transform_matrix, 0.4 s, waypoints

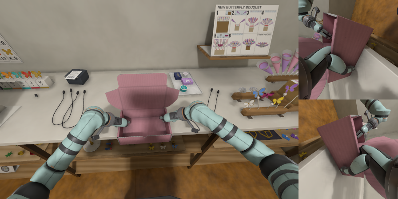R 503 -130 851, 47 7 -88, 0 100 8, 12, tips 13 23 105, 18 47 107, 3 49 106. L 500 106 836, 48 7 -88, 0 100 8, 7, tips 11 -29 104, 17 -46 103, 4 -50 104. Base. Camera 144 -8 1369, 71 -6 -70, -7 -100 1
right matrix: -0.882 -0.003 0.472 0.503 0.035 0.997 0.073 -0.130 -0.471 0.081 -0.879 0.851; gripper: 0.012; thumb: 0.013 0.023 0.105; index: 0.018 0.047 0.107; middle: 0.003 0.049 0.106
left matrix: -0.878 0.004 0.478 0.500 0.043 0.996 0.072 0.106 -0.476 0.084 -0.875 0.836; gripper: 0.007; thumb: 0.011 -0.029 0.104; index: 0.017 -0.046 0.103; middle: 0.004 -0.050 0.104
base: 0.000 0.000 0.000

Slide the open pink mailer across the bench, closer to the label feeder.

right matrix: -0.882 -0.017 0.471 0.504 0.036 0.994 0.103 -0.130 -0.470 0.108 -0.876 0.850; gripper: 0.000; thumb: 0.015 0.045 0.097; index: 0.016 0.030 0.099; middle: 0.004 0.041 0.102
left matrix: -0.875 0.006 0.484 0.502 0.047 0.996 0.072 0.108 -0.482 0.086 -0.872 0.827; gripper: 0.000; thumb: 0.013 -0.037 0.101; index: 0.018 -0.044 0.103
